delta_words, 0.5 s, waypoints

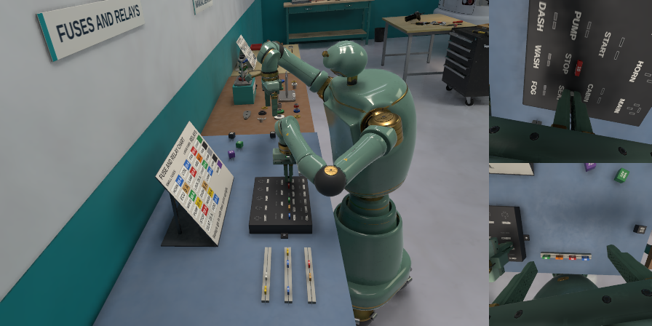R 69 507 1380, 0 100 0, -17 0 99, 110. L 112 713 1157, 0 100 1, -100 0 10, 4. Base. Camera 765, -4 48 88, 100 8 0

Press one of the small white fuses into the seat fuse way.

R left 1 near 1 L left 1 up 9 close 4
